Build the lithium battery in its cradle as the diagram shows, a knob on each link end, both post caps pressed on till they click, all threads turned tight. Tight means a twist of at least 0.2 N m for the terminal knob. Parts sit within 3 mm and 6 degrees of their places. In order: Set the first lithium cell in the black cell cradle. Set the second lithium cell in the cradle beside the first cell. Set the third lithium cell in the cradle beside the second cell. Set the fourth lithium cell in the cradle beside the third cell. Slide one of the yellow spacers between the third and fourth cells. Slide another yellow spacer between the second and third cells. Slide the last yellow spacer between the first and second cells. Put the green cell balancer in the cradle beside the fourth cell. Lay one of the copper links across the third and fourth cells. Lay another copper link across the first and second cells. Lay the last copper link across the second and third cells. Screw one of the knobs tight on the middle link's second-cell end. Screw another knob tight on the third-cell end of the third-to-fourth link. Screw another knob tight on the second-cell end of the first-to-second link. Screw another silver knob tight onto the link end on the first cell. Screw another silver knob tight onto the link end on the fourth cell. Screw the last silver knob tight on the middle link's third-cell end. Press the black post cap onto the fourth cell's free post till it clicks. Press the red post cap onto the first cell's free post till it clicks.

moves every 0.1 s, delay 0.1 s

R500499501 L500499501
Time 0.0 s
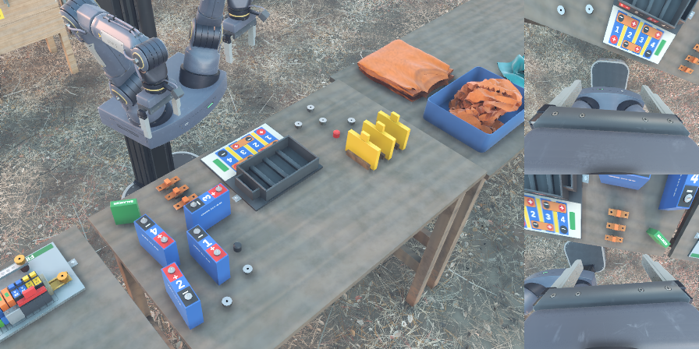C546 R429738531500600500443500418110e373680585 L483727607500600500443500418110e468679684

R500497501 L499497501
R500492502e500492500 L499492501e500492500
R499484502e500484500 L499484502e500483501
R499477502e500478500 L500477502e500478500
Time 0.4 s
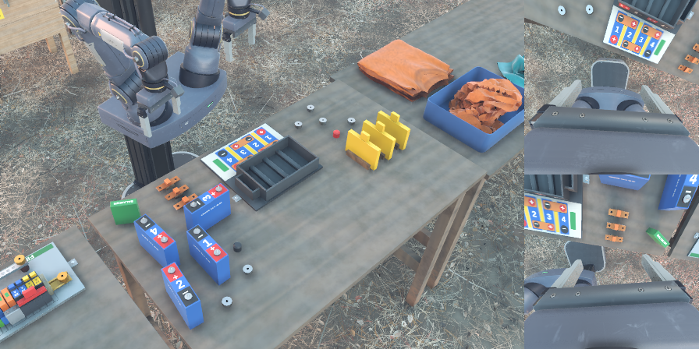C546 R430735531500600500443500418110e373679585 L483725607500600500443500418110e468678683

R499473501e500479500 L500473501e500479499
R500472501e501479500 L500473501e500479499
R500476501e501479500 L499477502e500479500
R500479502e500479500 L499480502e500479500
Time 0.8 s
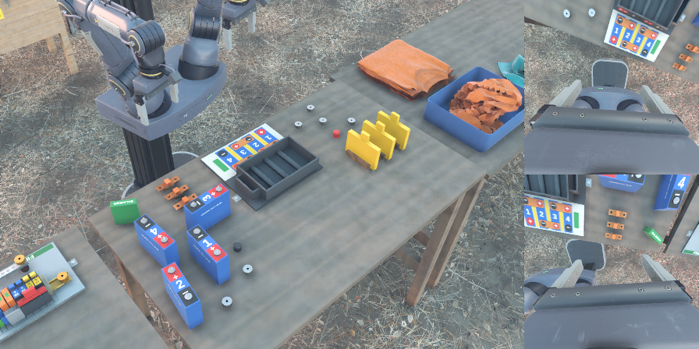C546 R429724531500600500443500418110e373670585 L483714607500600500443500418110e468669683

R499480501e500478500 L499480501e500478500
R499478501e500478500 L500478501e500478500
R500477501e500479500 L500477501e500479500
R500478501e500479500 L500478502e500479500
